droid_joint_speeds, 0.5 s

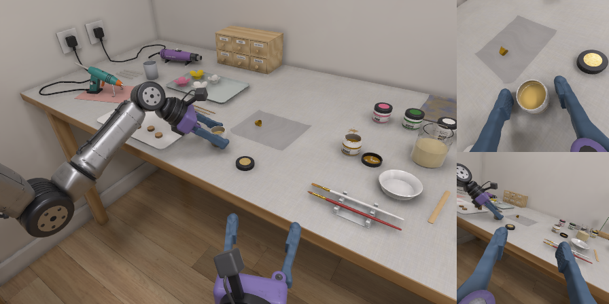R joints 55 13 -83 81 -117 -7 -6, 531 169 111, 38 93 0, 93 -38 0, 78. L joints 11 17 39 97 35 -74 147, 510 566 29, 76 4 -64, 5 -100 0, 67. Torso joints 156. Camera 453 -128 490, 9 79 -60, 99 -15 -5

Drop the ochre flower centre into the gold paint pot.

[0.00, 0.00, 0.00, 0.00, 0.00, 0.00, 0.00, 0.22, 0.02, 0.03, 0.03, 0.16, -0.02, -0.17, 0.11, 0.33, 0.000]
